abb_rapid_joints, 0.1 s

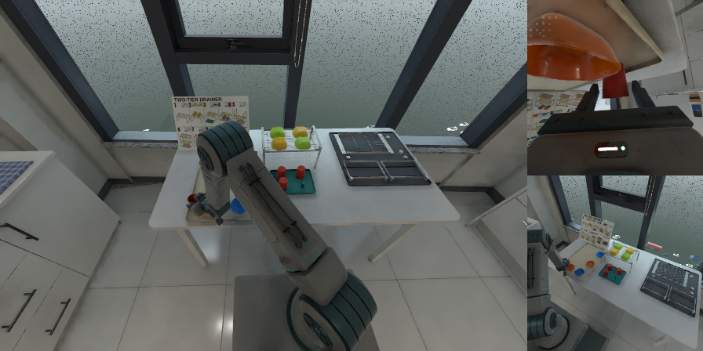R joints -38 55 2 113 -10 -42 0, 519 421 51, 53 61 -59, -75 66 0, 61. Torso joints 532. Base. Camera 2 146 791, 66 -4 -75, -6 -100 0
MoveAbsJ [-37.9,55.4,2.4,112.6,-10.0,-41.6,0.3], vmax, fine, tool0;
g_MoveTo 60.5;
Set_torso [532.4];
Set_base [0.0,0.0,0.0];

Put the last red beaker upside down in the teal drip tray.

MoveAbsJ [-38.0,56.1,2.4,111.8,-9.9,-41.5,0.2], vmax, fine, tool0;
